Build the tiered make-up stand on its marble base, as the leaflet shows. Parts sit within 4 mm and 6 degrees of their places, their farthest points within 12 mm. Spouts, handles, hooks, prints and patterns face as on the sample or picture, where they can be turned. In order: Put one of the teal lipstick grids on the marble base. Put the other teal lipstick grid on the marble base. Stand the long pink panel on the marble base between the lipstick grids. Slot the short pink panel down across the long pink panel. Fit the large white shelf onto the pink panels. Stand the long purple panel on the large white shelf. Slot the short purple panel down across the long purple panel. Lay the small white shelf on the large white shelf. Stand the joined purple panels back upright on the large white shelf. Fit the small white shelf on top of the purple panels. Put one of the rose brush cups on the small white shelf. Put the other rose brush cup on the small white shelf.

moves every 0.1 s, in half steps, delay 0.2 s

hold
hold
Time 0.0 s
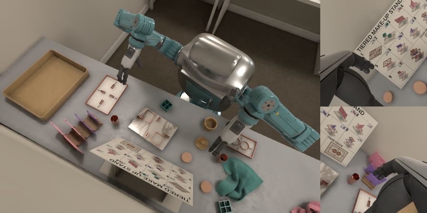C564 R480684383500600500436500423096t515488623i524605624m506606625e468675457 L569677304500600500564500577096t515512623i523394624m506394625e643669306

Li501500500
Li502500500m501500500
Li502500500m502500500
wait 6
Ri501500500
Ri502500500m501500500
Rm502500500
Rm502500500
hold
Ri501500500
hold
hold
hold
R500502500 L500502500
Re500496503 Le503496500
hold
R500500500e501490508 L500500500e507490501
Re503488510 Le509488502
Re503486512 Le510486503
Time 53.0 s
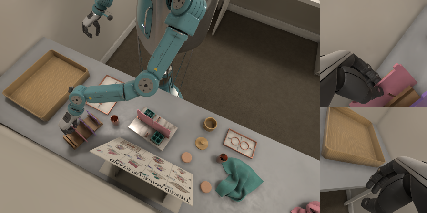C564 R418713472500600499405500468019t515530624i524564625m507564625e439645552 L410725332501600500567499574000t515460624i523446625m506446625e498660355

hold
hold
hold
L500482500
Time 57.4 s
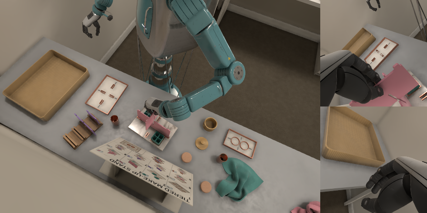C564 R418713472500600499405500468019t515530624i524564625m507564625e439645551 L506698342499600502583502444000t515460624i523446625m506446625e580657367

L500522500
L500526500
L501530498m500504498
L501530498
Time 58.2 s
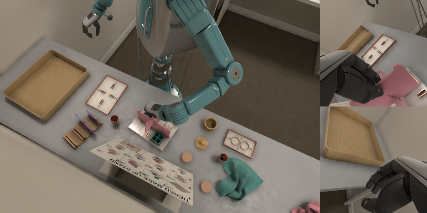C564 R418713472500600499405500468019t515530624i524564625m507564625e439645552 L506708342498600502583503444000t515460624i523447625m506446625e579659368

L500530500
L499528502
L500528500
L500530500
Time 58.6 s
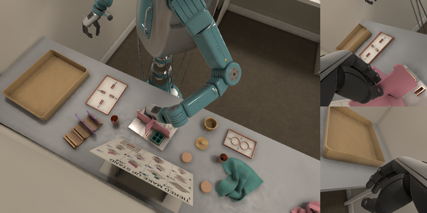C564 R418713472500600499405500468019t515530624i524564625m507564625e439645552 L506713342498600502583503444000t515460624i523447625m506446625e578661369

L502528501
L503518500
hold
L500504500
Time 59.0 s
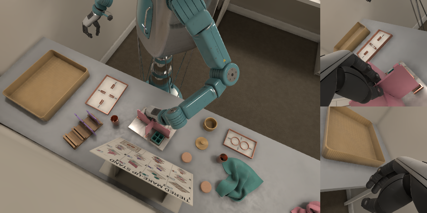C564 R418713472500600499405500468019t515530624i524564625m507564625e439645552 L506718342498600502583502444000t515460624i523447625m506446625e577662370

hold
L500500500
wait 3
L500502500t501490496i499505498
Lt500496498i500502499m500502499
L502504501t500501500i500499500m500499500
L502502501t500501500i500499500
L500500500t500502500i500498500m500498500
L500496500t500502500i500498500m500497500
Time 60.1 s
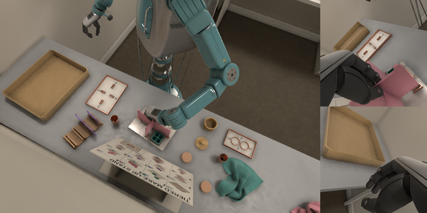C564 R418713472500600499405500468019t515530624i524564625m507564625e439645552 L506718342498600502583502444001t515461624i524446625m507445625e577662370

L500490500t500504500i500495500m500495500
L498488499t500506500i500493500m500494500
L491492488500502500500i500494500
L483496479498504499500m500497500
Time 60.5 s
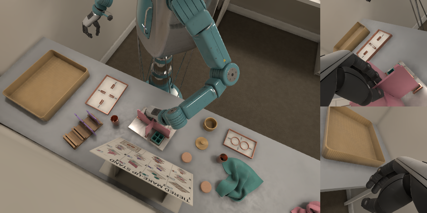C564 R418713472500600499405500468019t515530624i524564625m507564625e439645552 L506718342499600502583502444007t515464624i523443625m507442625e577662370

L480498474496504499500
L483500476
L488500486498502499500
L496500495
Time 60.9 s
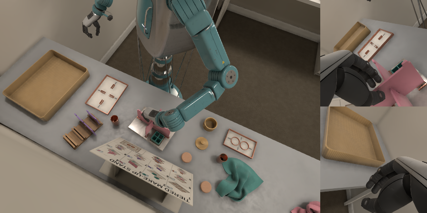C564 R418713472500600499405500468019t515530624i524564625m507564625e439645552 L503716338499600501582501442017t515469624i523437625m507437625e575662366

hold
hold
L500504500t500496500i500505500m500504500
L500508500
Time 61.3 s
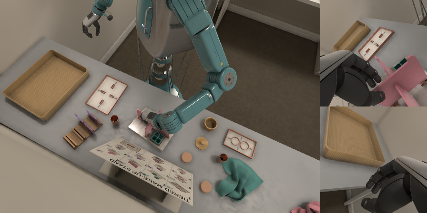C564 R418713472500600499405500468019t515530624i524564625m507564625e439645552 L502716336500600500581500441017t515469624i523437625m507437625e573662364

L500510500t500496500i500505500m500504500
L500510500t500496500i500505500m500504500
Li500505500m500504500
Lt500497501i500506500m500504501
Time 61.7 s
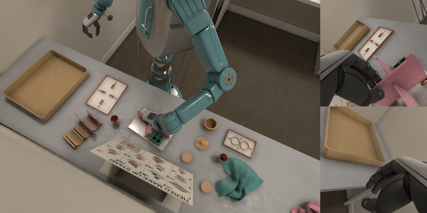C564 R418713472500600499405500468019t515530624i524564625m507564625e439645552 L502718336500600500581500441008t515465624i524442625m507441625e573662364

Lt500496500i500505499m500504500
Lt500501500i500501499m500505500
Lt501495498i499504499m500502499
Lt501488496i498507498m499503498
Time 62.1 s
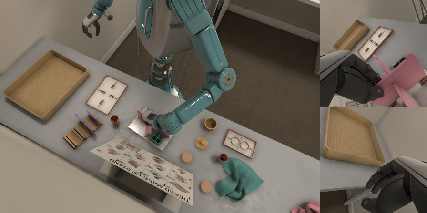C564 R418713472500600499405500468019t515530624i524564625m507564625e439645552 L502718336500600500581500441002t515463625i524447626m507446625e573662364

Lt502481493i498510496m499505496
Lt502481493m499507496
Li497510496
L500500500
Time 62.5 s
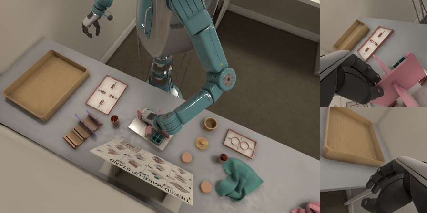C564 R418713472500600499405500468019t515530624i524564625m507564625e439645552 L502719336500600500581500441000t515461624i524447626m506447625e573662364

Li497511496
L500504500
L498510499500498497500
L498514499
L500516500500498497500
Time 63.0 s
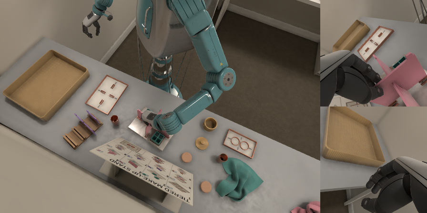C564 R418713472500600499405500468019t515530624i524564625m507564625e439645552 L501719336500600500581500442000t515461624i524448626m506447625e572662364

L500516500
L502516501
L502516501
L502516501
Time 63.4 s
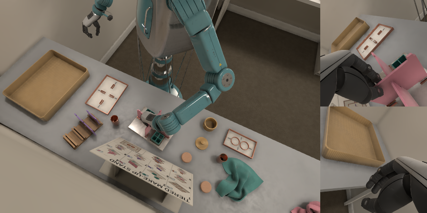C564 R418713472500600499405500468019t515530624i524564625m507564625e439645552 L501721336501600500582499443000t515461624i524448626m506447625e572663364

L500516500
L501520498
L500502497
L501500498
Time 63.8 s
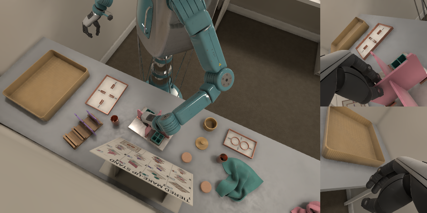C564 R419713472500600499405500468019t515530624i524564625m507564625e439645552 L501722336501600500582499443000t515461624i524448626m506447624e571663364

hold
hold
hold
hold
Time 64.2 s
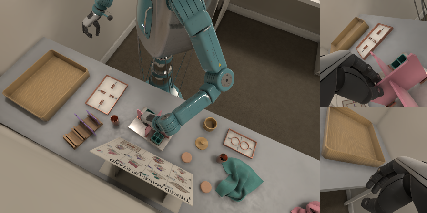C564 R418713472500600499405500468019t515530624i524564625m507564625e439645551 L501722336501600500582499443000t515461624i524448626m506447624e571663364

hold
L501502498500498497500
L501498498498492496500
L501502498
L500506500498496499500
L500510500
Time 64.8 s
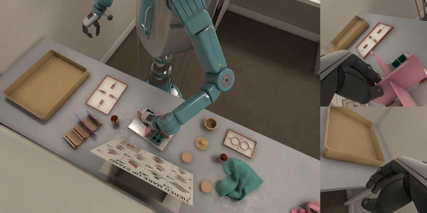C564 R418713472500600499405500468019t515530624i524564625m507564625e439645552 L501722336503600499584497445000t515461624i525448626m506447625e572663365

L502514501
L502516501
L502516501
L502516501
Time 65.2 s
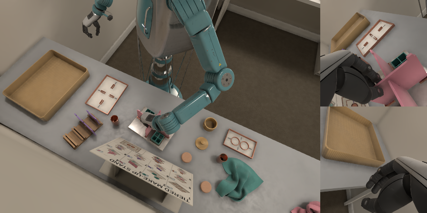C564 R418713472500600499405500468019t515530624i524564625m507564625e439645552 L501723336503600499584497446000t515461624i524448626m506447625e572663365

L502518501
L501520498
L501500498
L501500498
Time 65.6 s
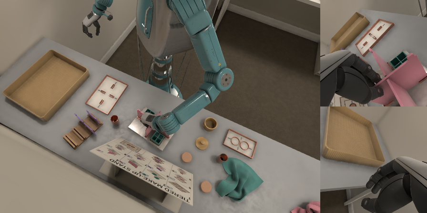C564 R419713472500600499405500468019t515530624i524564625m507564625e439645552 L501725336503600499584497446000t515461624i524448626m506447624e571664365

hold
hold
hold
hold
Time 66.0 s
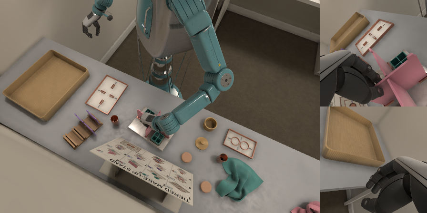C564 R418713472500600499405500468019t515530624i524564625m507564625e439645551 L501724336504600499584496446000t515461624i524448626m506447624e571664365

Lt501488496i498506498m500505498
L500500500t500497499i499501499m500501499
Lt500501500i500499500m500499500
Lt500501500i500499500m500499500
Lt500502500i500498500m500498500
Lt500502500i500498500m500497500
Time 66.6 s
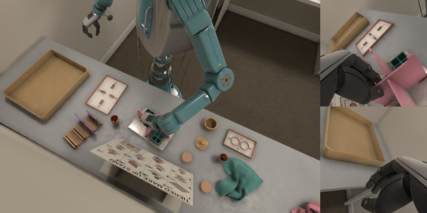C564 R418713472500600499405500468019t515530624i524564625m507564625e439645552 L501724336504600499584496446002t515463624i524447626m506446625e571664365

Lt500507499i501490500m500493500
Lt500507500i500489500m500492501
L500500500i499492500
hold
R502502494500498500500t500499500i500501500m500501500 L500494500i500499500m500497500
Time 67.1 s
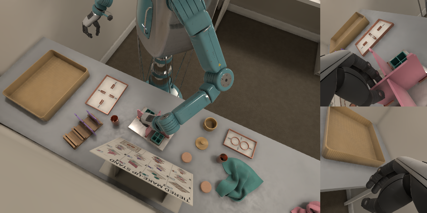C564 R418713472500600499405500468019t515530624i524564625m507564625e439645552 L501724336504600499584496446017t515470624i525437626m506438625e571664365

R510510475500494500500 L500474500m500498500
R520520452500486500500 L495454504
R531526431500474500500 L475444513
R535532419500466500500e487526439 L452450526
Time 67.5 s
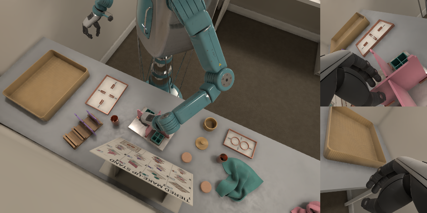C564 R419714470500600499406500466020t515529624i524565625m507565625e439646550 L501722336504600499584496446021t515471624i524435626m506435625e572663365

R535532416500464500500e485522438 L429480539502498501500
R533530422500462500500e488518440 L415508548502496501500
R532530426500462500500e490514444 L408520550500496503500
R529530427500462500500 L411522550500496503500
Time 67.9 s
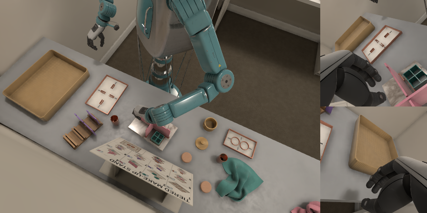C564 R427720454500600500416500446021t515529624i524565625m507565625e436652537 L492713341504600499585496447021t515471624i524435626m506435625e569663362

R532534426500460500500 L412524548500494503500
R533540425498462499500 L411524550
R532548423498464499500 L411522550500496503500e429534523
R529554434500470500500 L412526548500496503500e427532529
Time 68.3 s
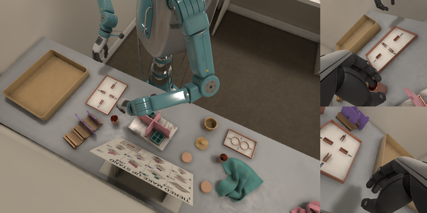C564 R434727438500600501435500424021t515529624i524565625m507565625e435655524 L472718351503600499586497450021t515471624i524435626m506435625e556670362

R518552458500480500500 L416536546500496503500
R509544482 L427548542500496503500
R504524495498498499500 L452566529500496503500
L476578514
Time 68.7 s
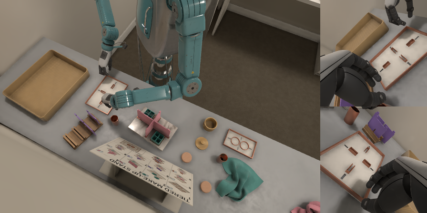C564 R439738424500600501453501412021t515529624i524565625m507565625e437659511 L453724361501600500588499452021t515471624i524435626m506435625e540677367

L492568504
L499546502
L502522501
hold
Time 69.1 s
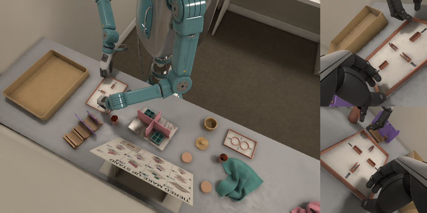C564 R440741424500600500454500411021t515529624i524565625m507565625e439660510 L446739365501600500589499454021t515471624i524435626m506435625e533679372

hold
hold
R500506500t500503500i500496500m500496500 L500506497t500496500i500505500m500504500
R501514498t500504500i500495500m500495500 L501514496t500494500i500506500m500505500
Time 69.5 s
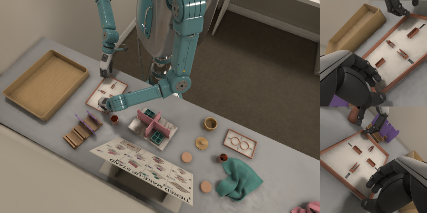C564 R440741424500600500454500411021t515529624i524565625m507565625e439660510 L446742366500600500589500454021t515471624i524435626m506435625e532679373

R503518500t500504500i500495500 L500518497i499507500m500505500
R503520500t500504500i500495500m500495500e506506492 L498518499t500495500i499507500m500505500
R500518500t500503500i500495500m500495500e503504492 L500516500t500495500i500507500m500505500
R498514499t500503500i500495500m500495500 L500514500502498501500t500495500i500507499m500505500
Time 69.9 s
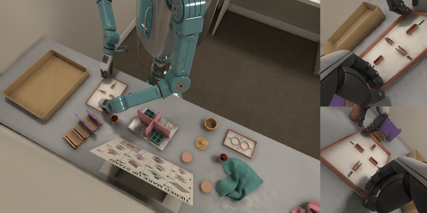C564 R440744424501600500454500411013t515533624i524560625m507560625e440662509 L446745365500600500589500454010t515466624i524441626m506440625e532679373

Rt500504500i500494500m500495500 L500508500t500495500i500502499m500506500
Ri500494500m500495500 Lt501500500m500506500
Rt500504500m500495500 Lt501496499i499503499m500501499
Rt500504500i500499499m499500499 Lt501491496i498507498m499503497
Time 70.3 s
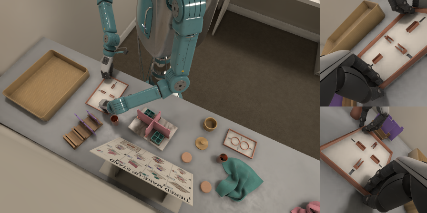C564 R440747423500600500454500411003t515537624i524554626m507555625e441663508 L446747365500600501589501455001t515462625i524446626m507446626e531680373

Rt500503499i499497499m499498499 Lt501484494i498509497m499505496
Rt501509497i498494498m499495498 Li498509497
Rt501514494i497491496m499492496 L500500500m500506497
Ri497491496m499492496
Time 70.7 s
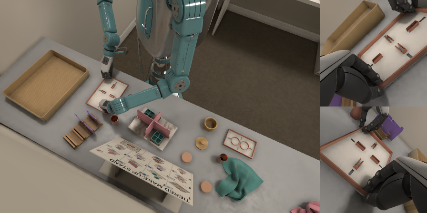C564 R440747423500600500454500411000t515538624i524553626m506553626e441662508 L446747365500600501589500455000t515460624i524447626m506447625e531680373

Rt501515495i498491497m499492496
hold
hold
Rt502515494m500492496
hold
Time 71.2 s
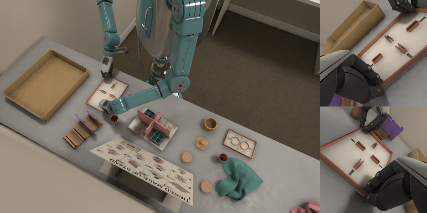C564 R440747423500600500454500411000t515539624i524552626m505552625e441663508 L446747365500600501589501455000t515460624i524448626m507447625e531680373

hold
Re508508506
Re525524517
Re538534522
Re545538520
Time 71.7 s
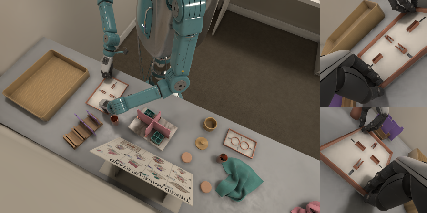C564 R440747423501600500454500411000t515539624i524552626m506552625e443665510 L446747365500600501589501455000t515460624i524448626m507447625e531680373

R500500500500500503500e548536517
Re550534514
Re553534511
Re553532506 Lt500486495m499504498
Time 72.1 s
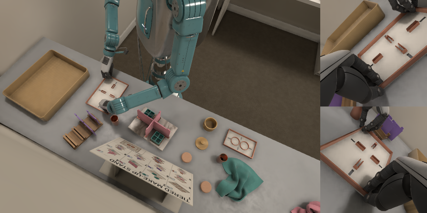C564 R440747423500600500454500411000t515539624i524552626m506552625e450671513 L446747365500600501589501455000t515460624i524448626m507447625e531680373

Re556528500
R499488502500498500500e539518502 L500488500
R498470503 L502470501
R485446509500494500500 L501446508500494500500
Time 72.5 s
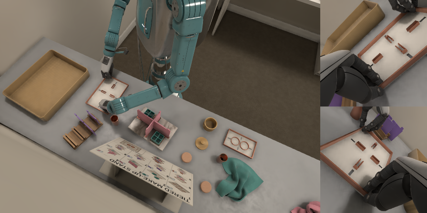C564 R440746423500600500455500411000t515539624i524552626m506552625e463678514 L446746365500600501589501455000t515460624i524448626m506447625e531680373

R470428519500486500500 L498428522500486500500e525506517
R453420534500480500500 L495422539500480500500
R439424546500476500500 L490424555500476500500
R429430552500472500500 L484430566498472499500i498510496
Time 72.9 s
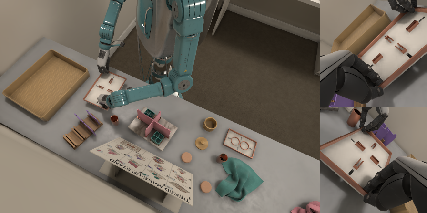C564 R436734426500600500461500408000t515539624i524552626m506552625e458676518 L446734368500600501592501461000t515460624i524447626m506447625e535680374

R424434555501470498500 L482436572500470500500e495512549
R420440557501468498500 L480440578500470500500e491506531
R416444559500470500500t500515494i497491496m500493496 L476444583500470500500e482502514
R418448560500472500500 L472448585500472500500e467502507
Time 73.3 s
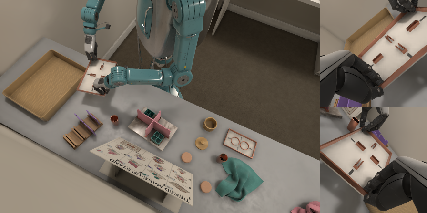C564 R419718439500600500484500401000t515539624i524552626m506552625e440660531 L442718385500600500599500484000t515460624i525448626m506447625e535683385

R422448558500474500500 L469452585500474500500e454500504
R435456551500480500500 L470458571500480500500e449498501
R454466540500486500500 L477468553502488501500e454496497
R473480525 L485482532502494501500e470496497
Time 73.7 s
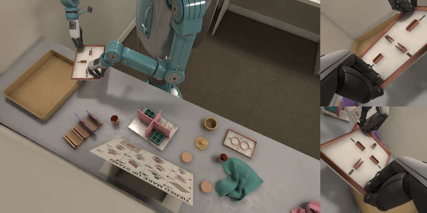C564 R402707451500600500502500400000t515539624i524551626m507552625e434649536 L435708402500600500600500503000t515460624i525448626m506447625e526683387

L495492514
hold
R500500500
hold
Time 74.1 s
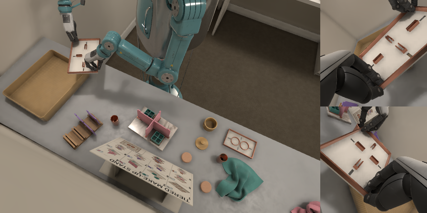C564 R399705454500600500505500400000t515539624i524551626m507552625e433647537 L433705407499600500600501506000t515460624i525448626m506447625e522683386

hold
L501500498
L501502498
hold
Li496510496m500503499
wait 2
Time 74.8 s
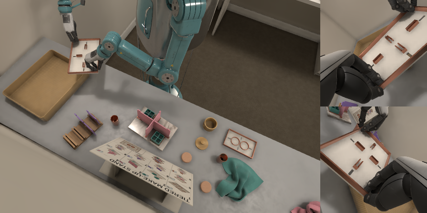C564 R399705454500600500505500400000t515539624i524551626m507552625e433647537 L433705407499600500600501506000t515460624i525448626m506447625e523683386

B500500501
B500501506
B499504515
B498506526
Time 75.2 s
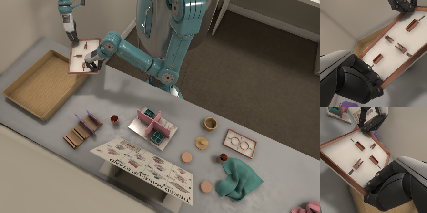C564 R399705453500600500505500400000t515539624i524551626m507552625e433647537 L433705406499600500600501506000t515460624i524447626m506446625e523683386

B497508535
B496510544
B495512552
B495513560
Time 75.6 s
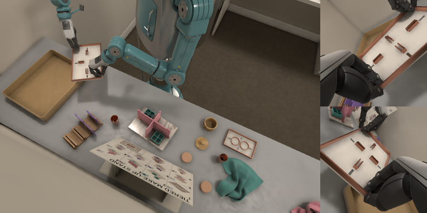C564 R403705437500600500516500401000t515539624i524551626m507552625e427647524 L442705394499600500599501517000t515460624i524447626m506446625e533683384

B494514566
B494515570
B494516574
B493517576
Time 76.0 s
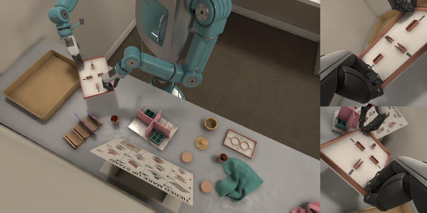C564 R412705413500600500533500406000t515539624i524551626m507552625e422647506 L458706377499600500594501533000t515460624i524447626m506446625e547683383

B493518577
Lt499487495i497511495 B493517577
B493516575
Rt502515495i498492497 B493516572
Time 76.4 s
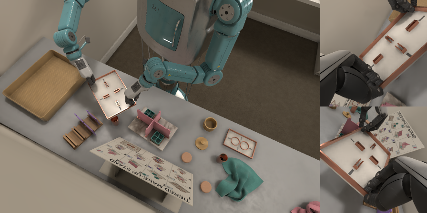C564 R432705382500600500554500416000t515539624i524551626m507552625e420647475 L486705359499600500584501555000t515460624i523447626m506446625e570683385

B494515568
B495514562
B496512555
B496510547
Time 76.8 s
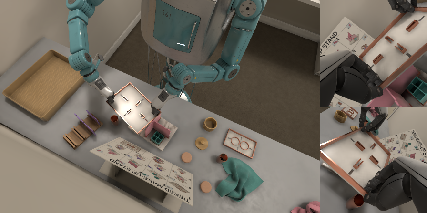C564 R456705359500600500572500430000t516539624i524552626m507552625e424647446 L514705348499600500570501572000t514460624i523448626m506446625e591683393

B497508539
L500498500501500498500 B497507530
B498505520
B499502510
